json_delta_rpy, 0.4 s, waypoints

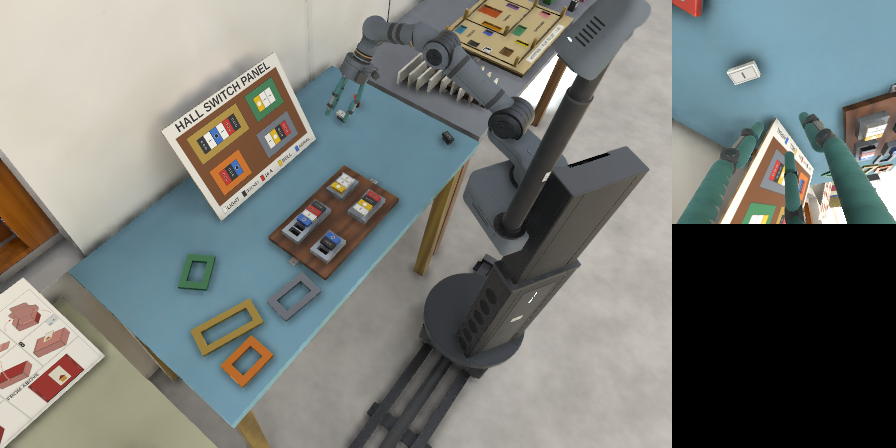R 596 427 1054, -13 48 -87, -68 -68 -28, 64. Base. Camera -592 906 2219, 53 -22 -82, -36 -93 1

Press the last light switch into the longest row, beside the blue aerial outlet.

{"arm": {"position": {"x": 58.2, "y": -41.4, "z": -32.0}, "rotation": {"roll": 1.8, "pitch": 0.1, "yaw": -1.5}}, "base": {"forward": -0.1, "left": 0.0, "turn_left": 0.0}}
